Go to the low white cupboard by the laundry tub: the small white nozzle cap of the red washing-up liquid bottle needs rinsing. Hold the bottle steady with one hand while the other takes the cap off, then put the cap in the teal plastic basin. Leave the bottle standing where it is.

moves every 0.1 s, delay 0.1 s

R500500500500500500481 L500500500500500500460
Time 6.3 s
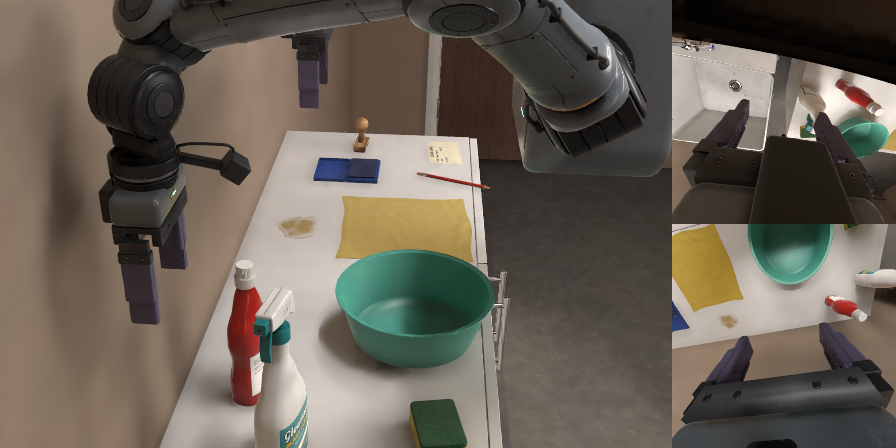C529 R488617562500600500490500400094e543514612 L451628444500600500510500600094e523541431

R500502499499501499500 L502500501500501501460
R499506497497503498500e490506509 L505499502501502502460
R498511494494507496500e479514518 L509498503503504505500
R497517490491510495500e472520523 L515497506504506508500
R497523487488513493500 L521496508505508510460
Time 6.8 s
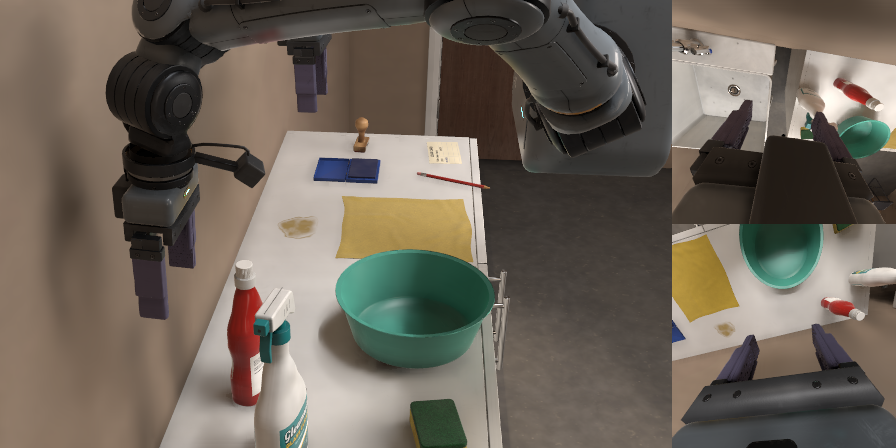C529 R487621560504600493482494402075e538517616 L454628445494600503515498599079e528542427

R496527485486516491500 L524495510506509512500
R495529484485517490500 L525495511506510513500
R494529483485518490500 L526495511506510513500
R495522487488514493500 L520495510505508511500
R497513493493508496500 L512497506503505506500
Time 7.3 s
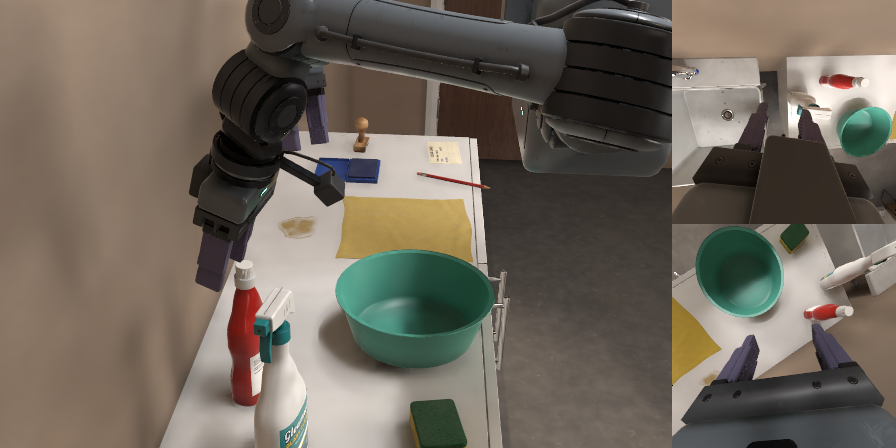C529 R485636552515592465451476416075e521534630 L467625451473595516533494594046e550557408

R498507495495505497500 L507498503502503503500
R498506496496504498500 L506499502502503503500
R499507496496504498500 L506499502502503503500e502532492
R499507496496504498500 L506499503501502503500e499531494
R498506496497504498500 L505498504500503503500e503514497
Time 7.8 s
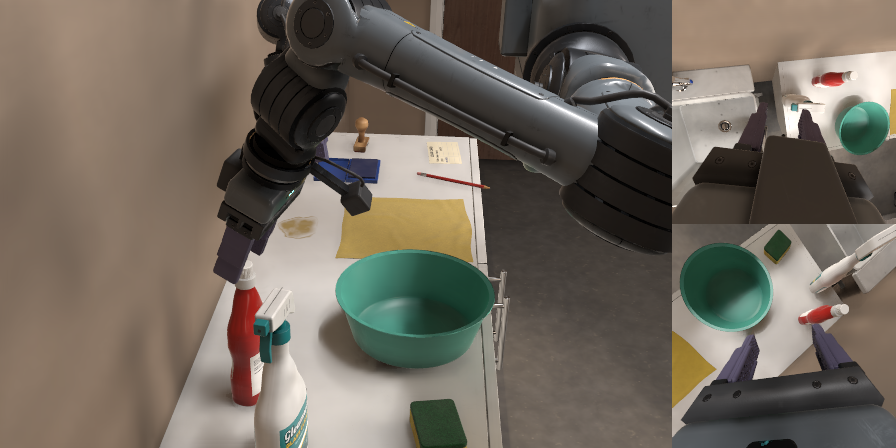C529 R484640549516588455442471424075e517542636 L471624453467592522539493592046e555574401

R498506496497504498500 L505498503501503503500e511499499
R498508495495505497500 L508498502502503503500e522489499
R497513492492509495500 L513497505503504506500e539477501
R496519490490512494500 L518497508504507509500
R495523487488514492500 L518499513504508509500
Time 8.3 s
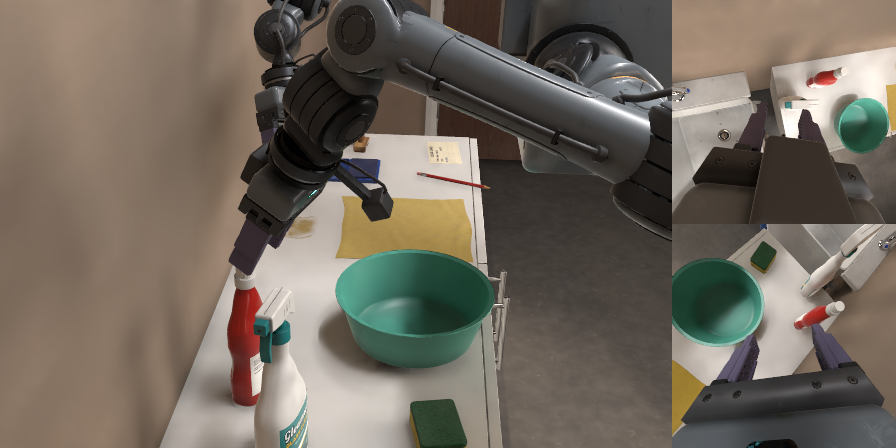C529 R482646545515582444431468435075e513550640 L476622455460588527546494588046e565573401

R493525485486516491500 L514502519503509507500
R491526485485517491500 L506508527501509503500
R491527485484518491500 L498515533497508499500
R492523488487515492500 L493516532496507497500
R494514493491510495500 L493512522497504497500
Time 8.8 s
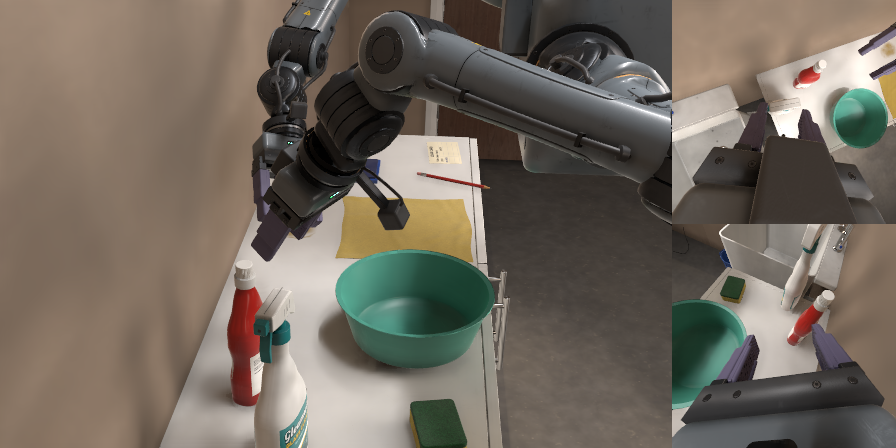C529 R479660537507562422410469468075e508574648 L480627469460585534560497580046e570572401

R497509495494507497500 L495509514497502498500
R498508495495505497500e499512500 L497508512498502498500
R497508496495505497500e500511500 L496507512498502498500e470525506
R496507496496505498500e501514501 L495507512497502498500e473511506
R497508496496505498500 L495507513497503498500e477502506
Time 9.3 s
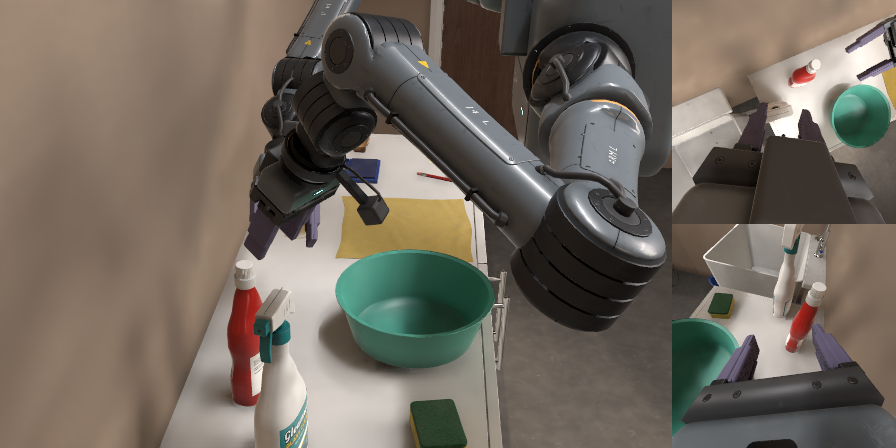C529 R476665535501553415405473483075e508585650 L477631477465588532564498577046e548591401

R497510495494507496500 L495509516497503498500e474500508
R496512493492509495500 L494511520497503497500
R495514492492509495500e500516501 L493513522496504497500e467494514
R495516492491510495500e503531499 L492514524495504496500e466488516
R492520490488513493500e507545501 L489517530494505496500e456487525
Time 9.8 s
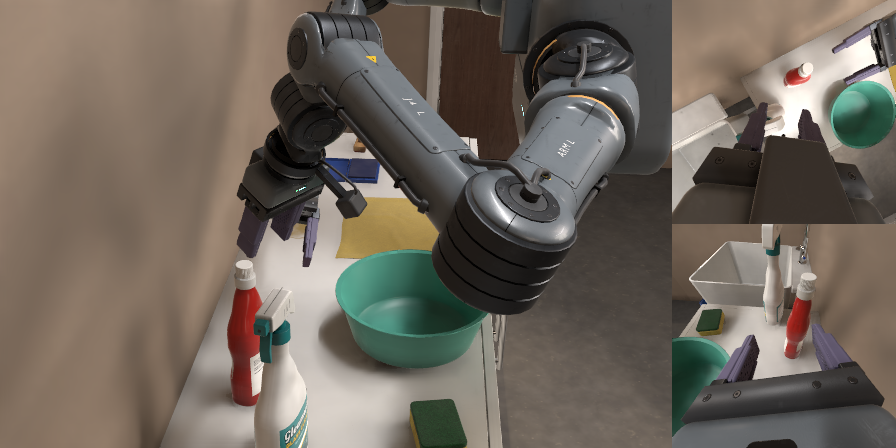C529 R474671531492542410402479499075e508596650 L473637487471592528569499572046e532591407

R491525489486516491500e510551497 L488522538493507494500e451489533
R491523490487515492500 L487521538494507494500e455485535
R492520491489514493500 L489518531494505495500e464485532
R495515493492510495500 L493513522496504497500e476489525
R497509496494506497500 L496508514498503498500e487493514
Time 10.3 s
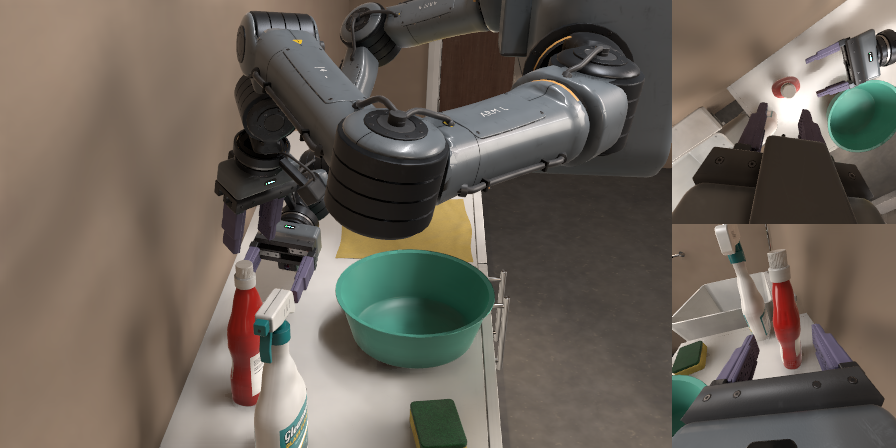C529 R470683525472524407404497528075e512620648 L467648505483597520576500565046e508584424

R498504498 L498503506
hold
R500499500500501500500 L500500500
hold
hold
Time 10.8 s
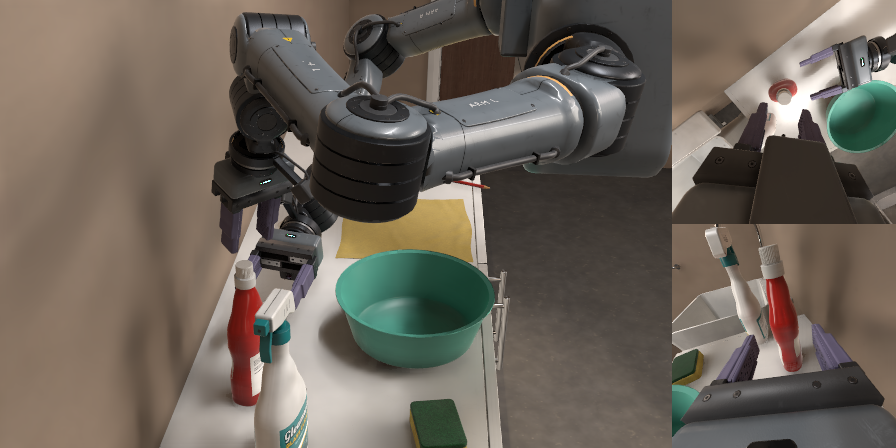C529 R469685525469521407405500532075e514625646 L466649508485597519578500563046e505582428

R498501495500501500500 L499503501
R496503489500502500500 L498508502e498499503
R495504482500502500500 L497514503499500500500e497495503
R493505477500502500500 L496517504e496496505
R491507475500502500500 L496519504e497496503
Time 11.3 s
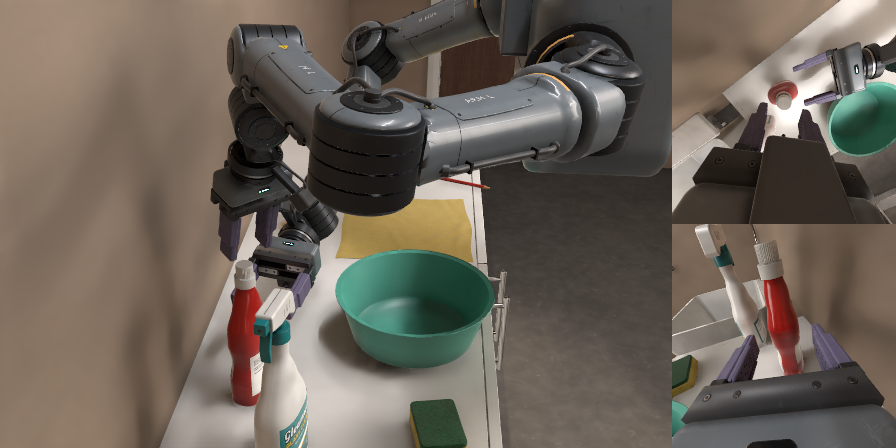C529 R467686519467521408406500534075e513627642 L465654509485597518578500563046e504581429

R491506475 L497518503
R492504479 L498514503
R494503484 L498511502
R496503490 L499507502
R497502494 L500504501
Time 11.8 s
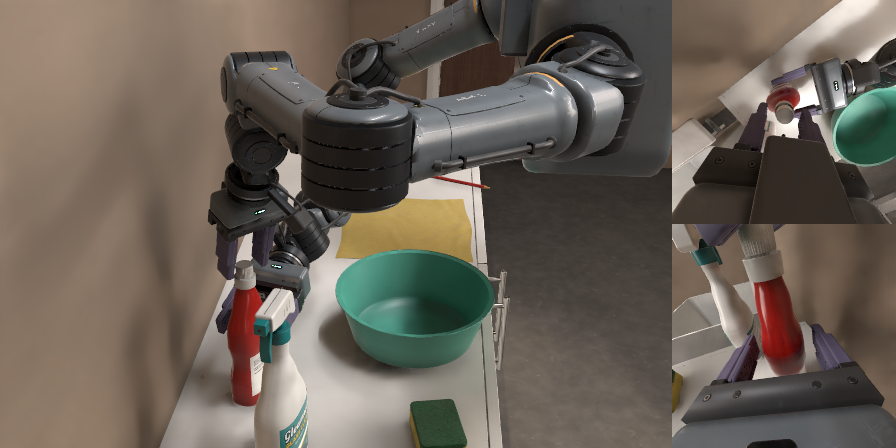C529 R463689508465521408406500535075e510632631 L464662510485597518578500563046e502582431

hold
L500501500
R500500500
L500500500
R500500500500500500460 L500500500500500500460
R500500500500500500460 L500500500500500500460
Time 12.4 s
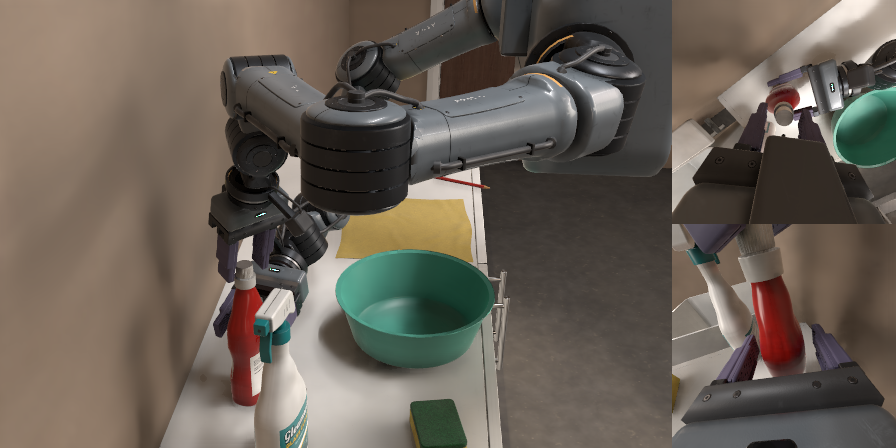C529 R463689507465521409407500536075e510632629 L464663510485597518578500563046e502583431

R500500500500500500460 L500500500500500500460
L500500500500500500460
R500500500500500500460 L500500500500500500472
R500500500500500500460
R500500500500500500490
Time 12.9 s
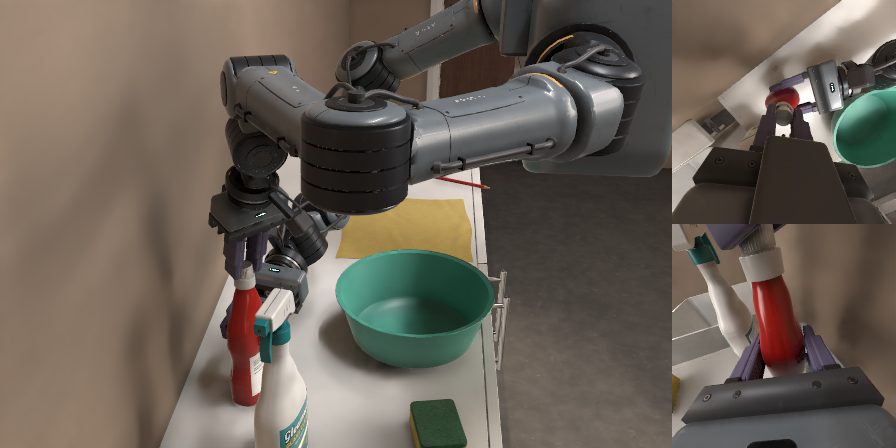C529 R463689507465521409407500535052e510632629 L464663511485597518578500563023e502583431

R500500500500500500490
R500500500500500500490 L500499500
L500497500
L499494500
L499489499
L500487500
L501484500e502485501
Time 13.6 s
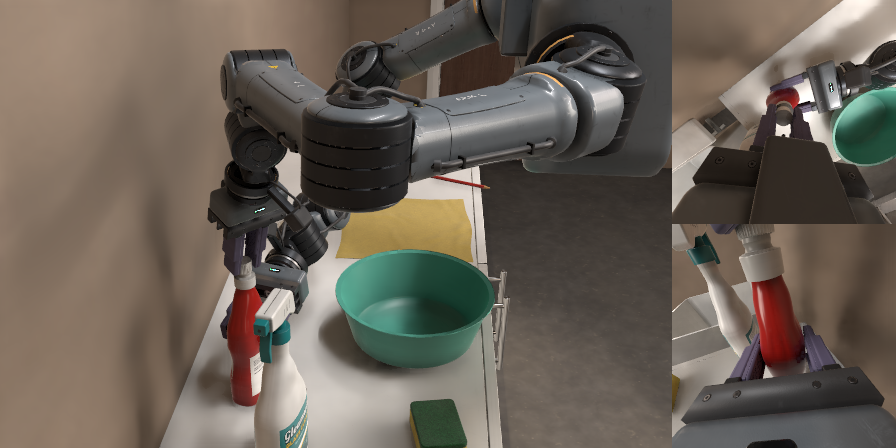C529 R463689507465520408407500535052e510632629 L463660510485597518578500563023e502581431

L500483500e503480500
L500489500e502488500
Le501496499
L500500500
hold
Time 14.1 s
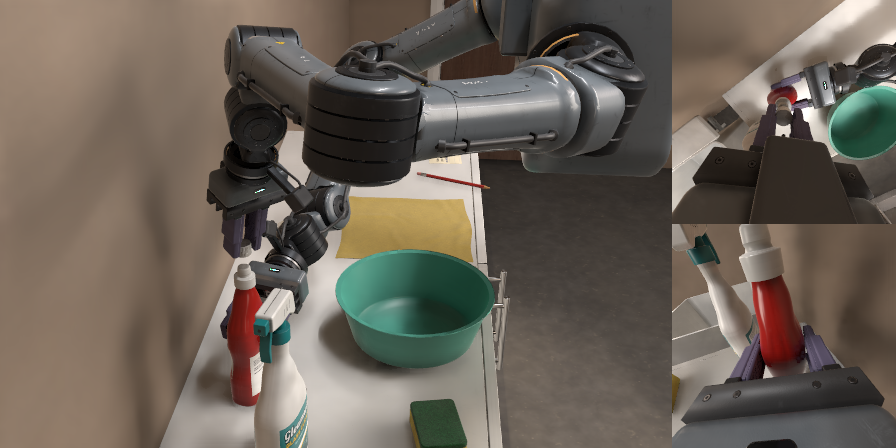C529 R463689507465520408406500535052e510632629 L464654510485597518578500563023e503575431

hold
hold
R500500500500500500523 L505500503
L511499507500501500500
L520498514500503500500
L528498520499504500500
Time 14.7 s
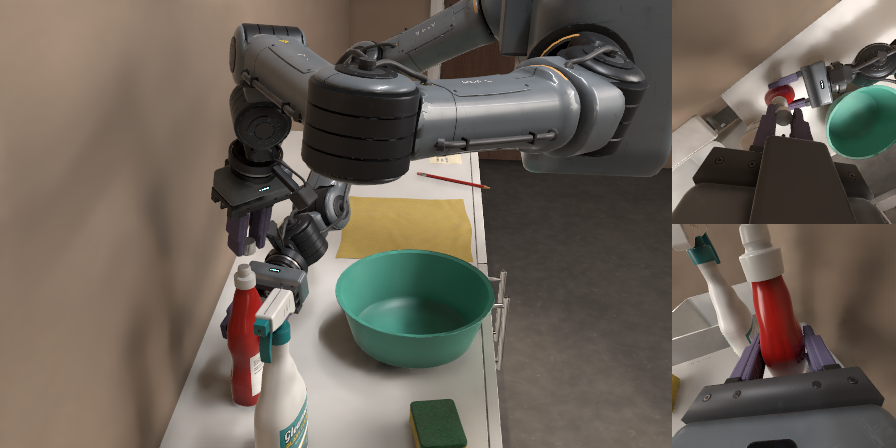C529 R463689507465520408407500535056e510632629 L466654512485597518578500563023e503575432

L535498524499506500500e492487516
R501499502 L540497527499506499500e491480521
R503498507 L542499527499506499500e488486526
R505497515 L541502528499506499500e486491528
R509495525 L539509527499506499500
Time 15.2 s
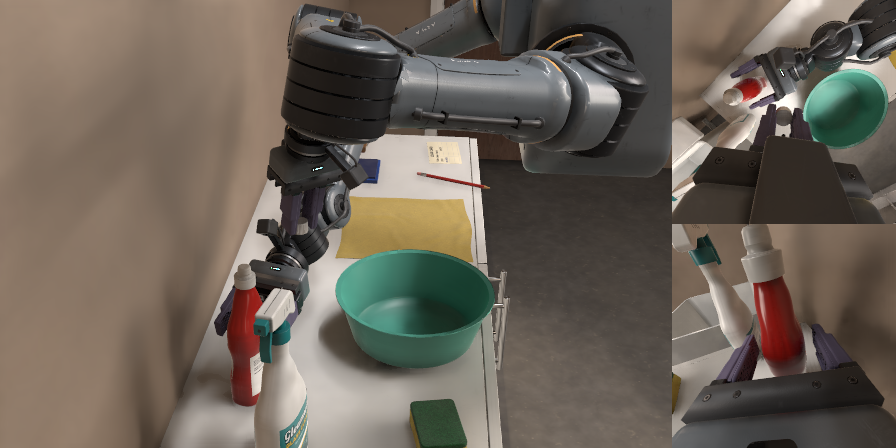C529 R463689508465520408407500535075e510632630 L485653525487598518584501555023e497569442

R513493532 L537516525499506499500
R515491538 L535524524500505499500
R515491539 L533530523500505499500
R514492536 L532533522499505499500
R512493531e511486526 L531533521499505499500e487520546
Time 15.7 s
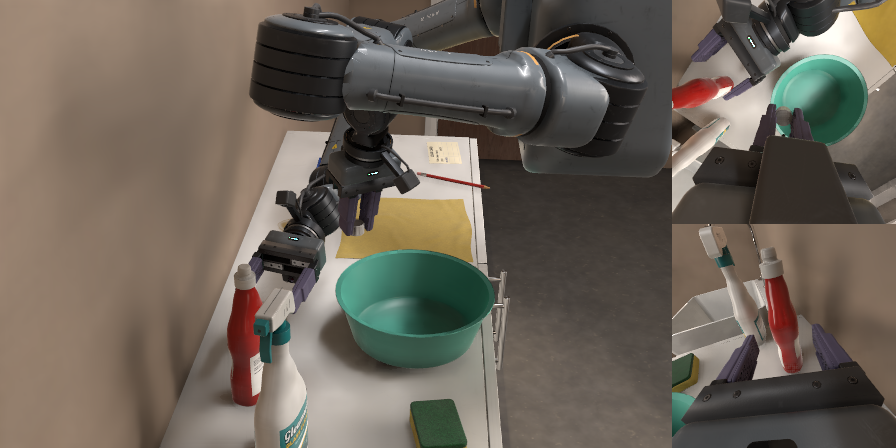C529 R470684526465521409407500536075e516626648 L505663539490598518589501546023e488573461

R509495522 L531533520500505500500
R505497512 L530533520500504500500
R503499505 L525534517499504499500
L519536512499504500500
L511539507500503500500e502538514
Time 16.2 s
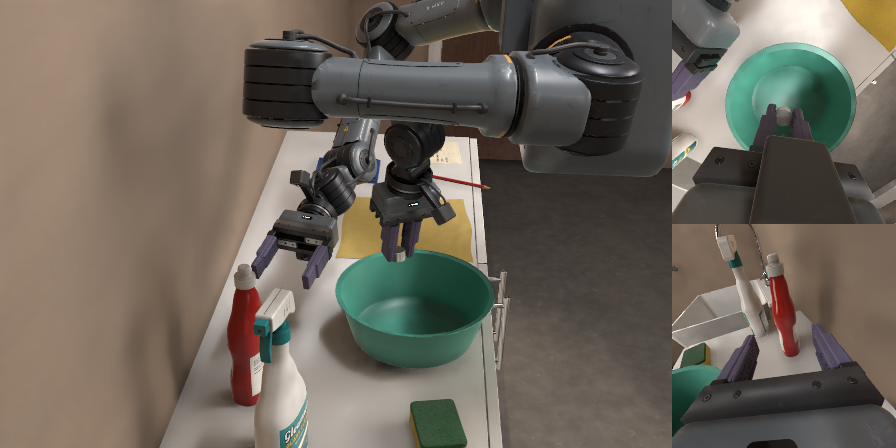C529 R474682536465521409407500536075e520622657 L521682550493598517593500538023e483586486

L505541503
L502540501500501500500
L500538500500502500500
L500534500
L499528499
